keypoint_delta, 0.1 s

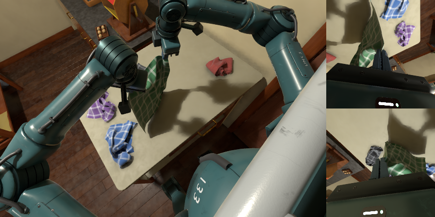R -32 414 417, -16 96 21, 22 24 -94, 1. L -146 406 272, -19 94 28, -97 -23 12, 2. Base. Camera 1505, -8 90 43, 100 9 0

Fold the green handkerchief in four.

R514480502496497504489496512 L496479514501499505492497506 B500500500
